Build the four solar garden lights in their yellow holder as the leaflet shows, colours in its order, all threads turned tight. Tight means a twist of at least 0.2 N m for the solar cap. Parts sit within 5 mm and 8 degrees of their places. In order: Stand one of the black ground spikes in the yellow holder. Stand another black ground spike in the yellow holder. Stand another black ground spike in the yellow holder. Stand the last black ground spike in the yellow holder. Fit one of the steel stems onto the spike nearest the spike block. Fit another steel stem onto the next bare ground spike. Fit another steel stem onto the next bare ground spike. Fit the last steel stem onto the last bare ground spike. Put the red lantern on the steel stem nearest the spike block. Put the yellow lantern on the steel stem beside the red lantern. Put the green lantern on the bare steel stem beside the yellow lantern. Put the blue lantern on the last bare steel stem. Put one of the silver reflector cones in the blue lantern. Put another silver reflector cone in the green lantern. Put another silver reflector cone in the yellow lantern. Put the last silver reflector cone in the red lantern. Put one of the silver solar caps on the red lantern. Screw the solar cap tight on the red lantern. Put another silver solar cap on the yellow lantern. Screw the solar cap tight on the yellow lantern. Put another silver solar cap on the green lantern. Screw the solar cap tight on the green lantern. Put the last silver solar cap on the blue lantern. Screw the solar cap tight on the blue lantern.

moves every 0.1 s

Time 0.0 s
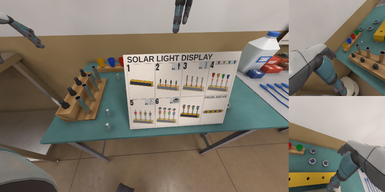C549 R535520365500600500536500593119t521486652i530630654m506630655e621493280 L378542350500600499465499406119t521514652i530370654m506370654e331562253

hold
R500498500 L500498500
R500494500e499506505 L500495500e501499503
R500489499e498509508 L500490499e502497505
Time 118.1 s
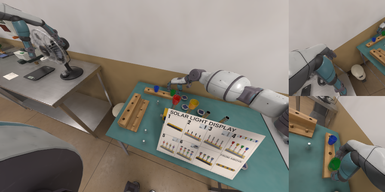C549 R567651402500600500429500570056t521520653i534596654m509597654e631568287 L387548372501600499465500406119t521514652i530370654m506370654e343577283

Rt500505500i500495500m500495500
Rt500509500i500492500m500492500
Rt500511500i500490500m500490500
Rt500501500i500499500m500499500
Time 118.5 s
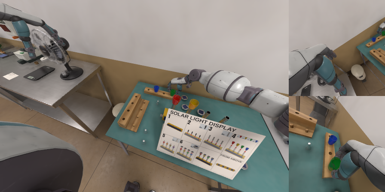C549 R567651402500600500429500570042t521527654i534590655m509588655e631568286 L387548372501600499465500406119t521514652i530370654m506370654e343577282

Rt501505499i499498499m500500499
Rt501510498i499496499m500499499
Rt501513498i499494499m500496499
R500497500t501513498i499491499m500495499
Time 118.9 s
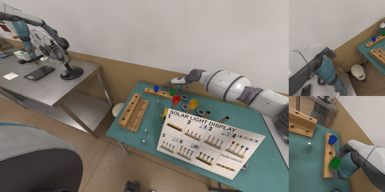C549 R567651402500600500429500570040t521529653i534591655m509587654e631568286 L387548372501600499465500406119t521514652i530370654m506370654e343577282

R500483500i499489499m500495499
R501466497t502512498i499489498
R507456486i499489498e519474487
R513457473t502513497e528473477
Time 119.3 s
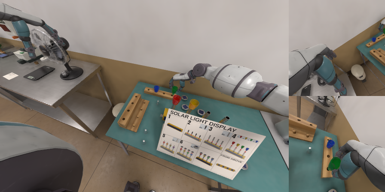C549 R569637398500600500429500570039t521529653i534590655m509585653e636561284 L387548372501600499465500406119t521514652i530370654m506370654e343577282

R517461465t502512497i499491498m500498499e531477468
R519466459500500501500t502513497i499490498m500497499e531481463
R521467458e530481459
R521471456e528484458
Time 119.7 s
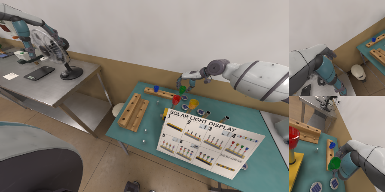C549 R577622381500600502429498571039t521529653i534590655m509585653e649552268 L387548372501600499465500406119t521514652i530370654m506370654e343577283

R521472456e526486457
R521472455e524486455
R522473454499499501500e521487453
R522474454500499501500e519488451
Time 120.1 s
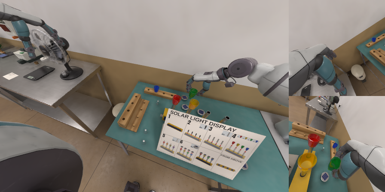C549 R586610362499600503429498570038t521529653i534590655m509585653e660546249 L387548372501600499465500406119t521514652i530370654m506370654e343578282

R523476454e517490450
R522480452e515492449
R522482453t503513498e512493448
R522485456e509494450
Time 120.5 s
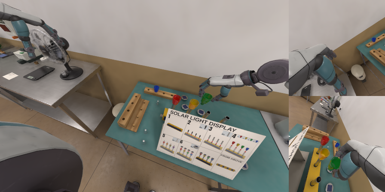C549 R595601342499600503429497570039t521529653i534590655m509585653e666542226 L386548372501600499465500406119t521514652i530370654m506370654e343577282

R519493463499500501500
R514503472
R508508484
R504509494
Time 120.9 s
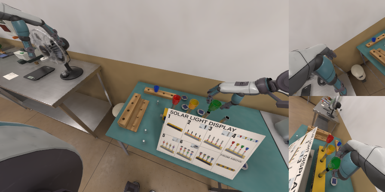C548 R600602332498600503429497570038t521529653i534590655m509585653e668542212 L386548372501600499465500406119t521514652i530370654m506370654e343577283

R501506499
hold
hold
hold
